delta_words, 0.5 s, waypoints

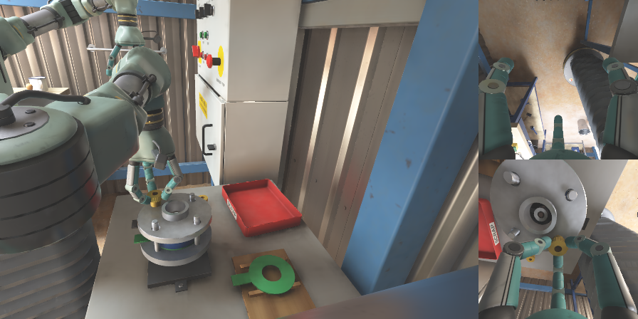R -163 305 449, 0 100 0, -100 0 0, 25, tips 0 -21 146, 18 11 146, -18 10 146. L -372 133 953, 0 100 0, 71 0 -71, 142, tips 0 82 147, 71 -41 147, -71 -41 147. Base. Camera 462, 2 43 90, 100 -5 0

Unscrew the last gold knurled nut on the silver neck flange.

R up 1 away 1 ccw 75 close 15t500515493i483489491m517490491 L right 0 tipaway 0 B500499500
